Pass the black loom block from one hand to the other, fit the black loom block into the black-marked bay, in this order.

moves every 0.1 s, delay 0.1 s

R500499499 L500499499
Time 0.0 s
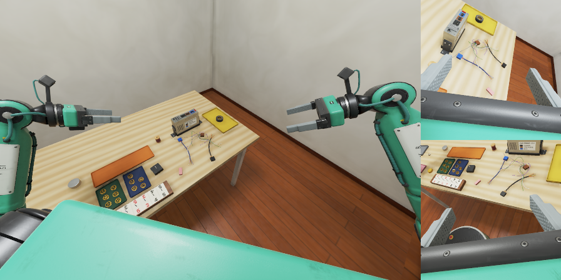C548 R561577343420554526539514591110e640600261 L409579352569546555570473434110e356617255

R499501499 L503499501499500500500
R496504499500501499491 L507498504498500499484
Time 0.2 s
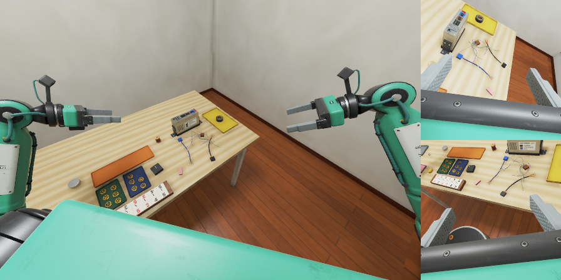C548 R561577343420554526539514591110e640599261 L410579352569546555570473434110e356617255

R492510500499503498500 L513497510495501498500
R487516501498505497481 L521496516491502497483
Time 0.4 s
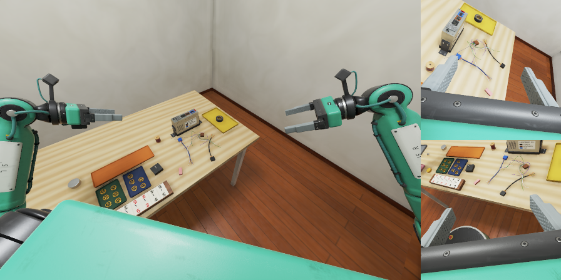C548 R560578344421555527540514590110e639600261 L412579354570547554570471435094e355615257

R482522502498507496500 L530494522488503495500
R478527503498509495490 L536493528486503494482
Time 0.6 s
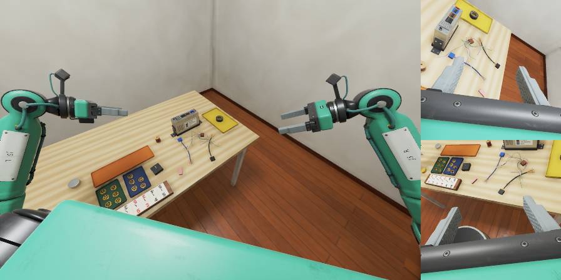C548 R556583344424558529545515588091e639601261 L417578359573549548567463436077e352610262

R479526503498508496500 L534494526487502495500
R483520502498506497500 L528495521489502496500e489454530
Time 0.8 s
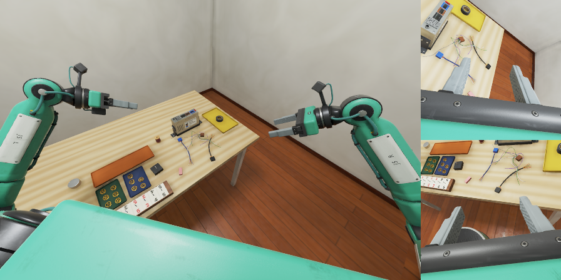C548 R551589345428561533551514585081e638602262 L425577365576551541564454439059e348600270

R486517500498506497500 L524494517491502496500e494462527
R486516500499506496490 L522494517491501496483e506484532
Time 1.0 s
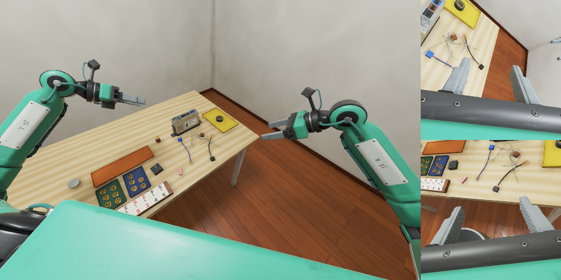C548 R548594346431563535555515582081e636604263 L431576370578552535562447442059e346590277

R485518501499506496500 L524495519490501496500e523513543
R484520502498506497500 L528494522489502496500e532523548
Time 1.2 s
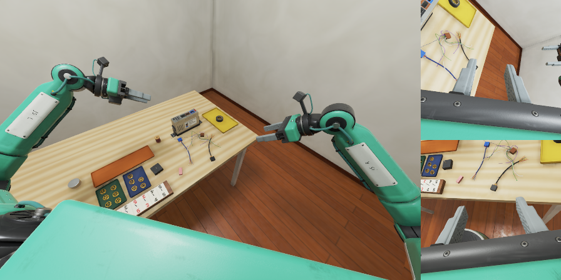C548 R544597346435566538560513579071e635605264 L436575374580552531560441446042e347586284

R482523502497506496490 L532493524488502495482e536518550
R480526502497508495500 L536492527487502495500
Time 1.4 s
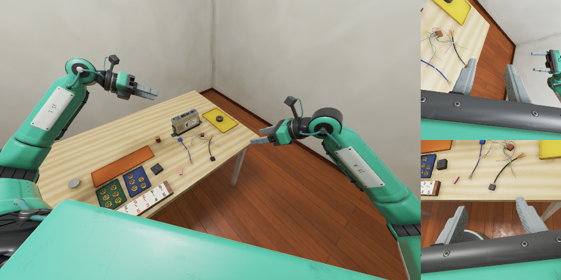C548 R540603347438568539564514576062e633607266 L442574379582552524556434450031e354591294

R477529502498509495492 L539492529486503495485
R476530502498509495500 L539495529486502496500
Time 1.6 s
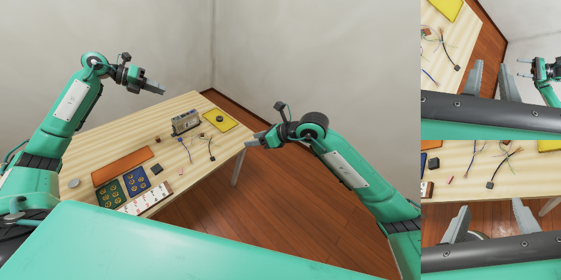C548 R535609347444572542569513571054e629609268 L450572386584551517553427457013e362593305

R476529502497509494500 L535503526488501498493
R476529502497510494500 L529514521491499503500
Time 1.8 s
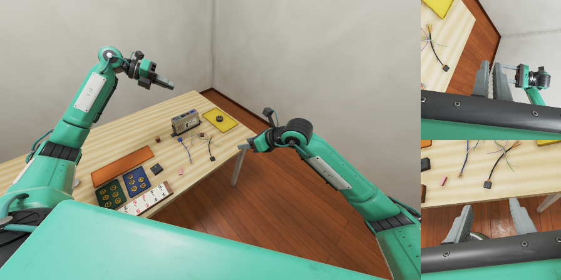C548 R530616348450575544574511566053e625613271 L459572393586550510550421464000e371593315

R476530502497510495500 L522526516494497508500
R475530502497509495500 L516538511498496512500
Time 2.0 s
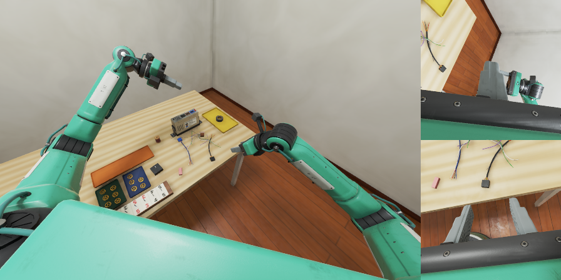C548 R524623349457578545579509560053e619616274 L465576397584554507553421470000e378593321

R475528502497509494500 L512546508501495515500
R476529502497509494500 L511550506502495517500
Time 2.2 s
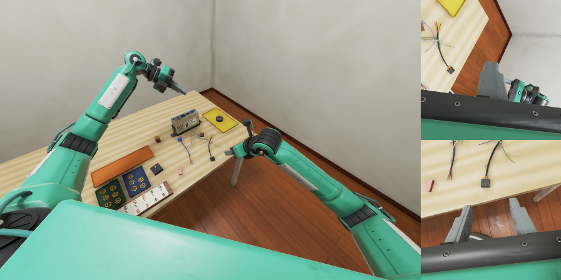C548 R519630350463581546584507554053e613620277 L468586400578562509562426472000e381593324

R477530502497509495500 L510551506502495517500
R478529503498509495500 L510550506502495517500
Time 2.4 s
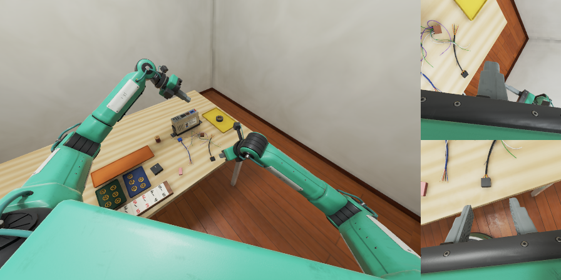C548 R513636351470583546588505548053e606622280 L470597402569572513572436474000e383594324

R480528504498507495500 L510550506502495518500
R483528506498505497500 L510550506502495518500
